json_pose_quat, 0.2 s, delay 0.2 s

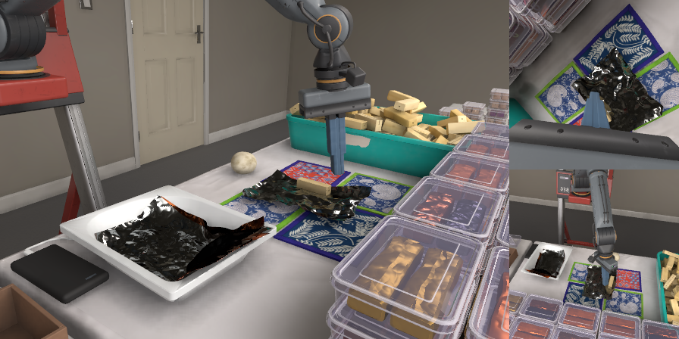R 750 265 84, 12 12 -99, -74 -65 -17, 0. Camera 1018 -476 352, -50 79 -34, 84 55 4
{"arm": {"position": [0.750, 0.265, 0.084], "rotation": [0.077, -0.908, 0.410, -0.030], "gripper": 0.000}}

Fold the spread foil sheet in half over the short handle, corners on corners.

{"arm": {"position": [0.767, 0.260, 0.035], "rotation": [0.067, -0.927, 0.369, -0.023]}}
